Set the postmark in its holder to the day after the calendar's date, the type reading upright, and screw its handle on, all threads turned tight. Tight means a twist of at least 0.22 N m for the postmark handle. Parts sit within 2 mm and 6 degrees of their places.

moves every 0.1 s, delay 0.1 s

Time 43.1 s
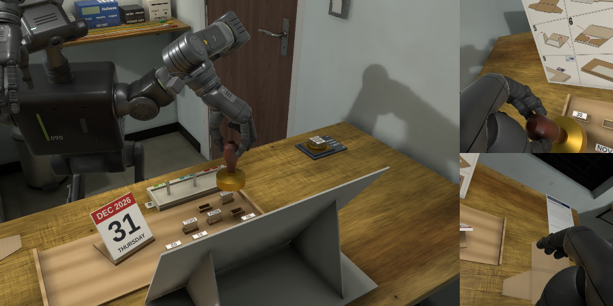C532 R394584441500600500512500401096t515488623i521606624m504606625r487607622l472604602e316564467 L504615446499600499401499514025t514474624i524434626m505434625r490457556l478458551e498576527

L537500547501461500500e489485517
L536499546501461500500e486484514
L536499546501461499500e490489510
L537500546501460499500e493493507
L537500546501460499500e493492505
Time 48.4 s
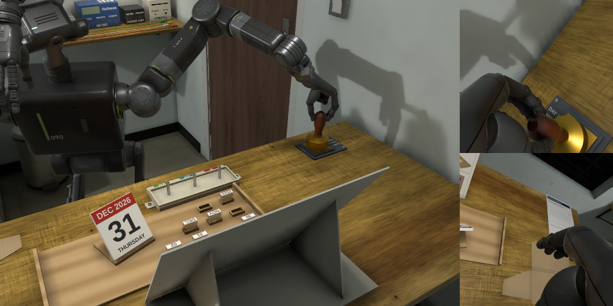C532 R394584441500600500512500401096t515488623i521606624m504606625r487607622l472604602e316564467 L566636521500600500400500505026t516475624i523434626m507434625r490457556l478458551e484582579

L499499502500551500500
L499499502500551500500
L499499502500552501500
L500499502500554501500
L500499502500556501500
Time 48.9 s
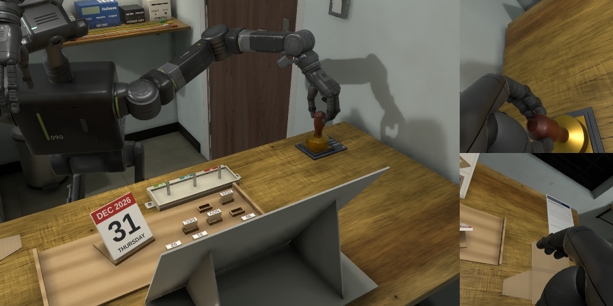C532 R393583441500600500512500401096t515488623i521606624m504606625r487607622l472604602e316564467 L566636521501600500441500580026t516475624i523434626m507434625r490457556l478458551e493606585

L499499501500557500500
L498499501500544501500
L498500501500523501500
L498499502t499479494
hold
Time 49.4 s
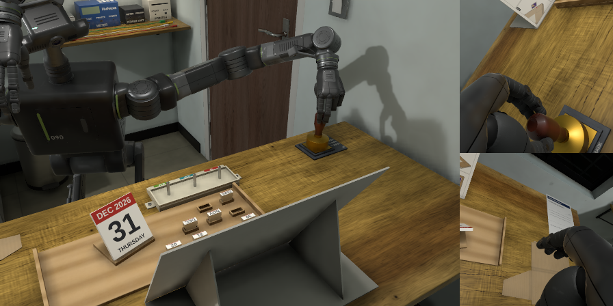C532 R394584441500600500512500401096t515488623i521606624m504606625r487607622l472604602e316564467 L567636521501600499505501600026t516475624i523434626m507434625r490457556l478458551e503612573

hold
L499498501500500500500
hold
hold
hold
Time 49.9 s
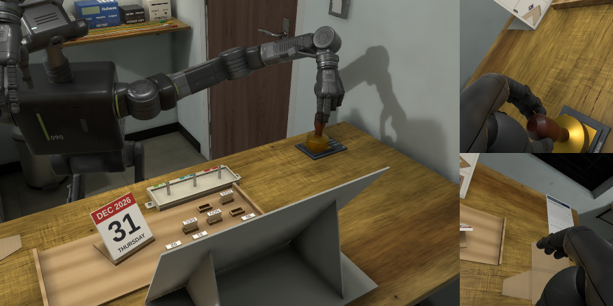C532 R393583441500600500512500401096t515488623i521606624m504606625r487607622l472604602e316564467 L567636521502600499505501600026t516475624i523434626m507434626r490457556l478458551e503612573

L499499502500498501500t499483495i499511497m500508497
L499500502501496502500t499493499i500504499m500503499
L499500502501489502500t500501500i500499500m500499500
L499500502500480502500i499499500m500499500
L499500502500466501500t500502500i499499500m500499500
L498499502500454501500t500502500i499498500m500498500
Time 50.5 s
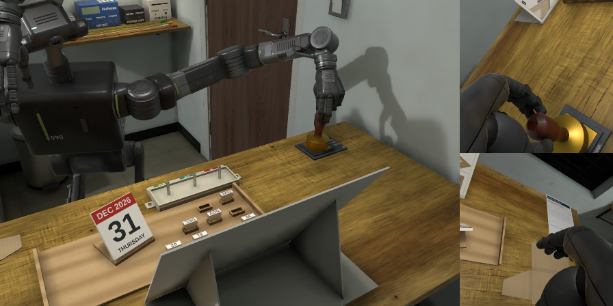C532 R394584441500600500512500401096t515488623i521606624m504606625r487607622l472604602e316564467 L567636521501600500486500599030t515476625i524431626m507432626r490457556l478458551e499611579

L497498502500448501500t500505500i500495500m500495500r500501501l500500501
L498498501499446500500i500494500m500494500r500502504l501501504
L498498500499446500500i500495499m500496499l500501503e474452504
L499499499499448500500t500501500i500499500r500501506l501502505
L499498499499448500500i500501500l500500503
